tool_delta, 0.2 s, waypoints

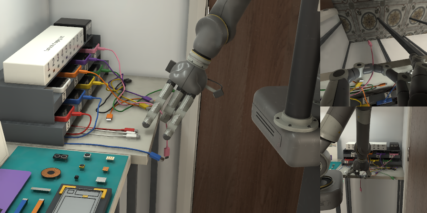R 36 571 1253, -44 89 -10, -19 -20 -96, 0, tips 0 -11 158, 30 104 172, 0 6 161, -30 104 172. Base. Camera 1415, 2 39 92, 100 -4 0

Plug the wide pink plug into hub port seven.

R498505494501503501500t500515490i500493503m500476483r500494503 B500500500
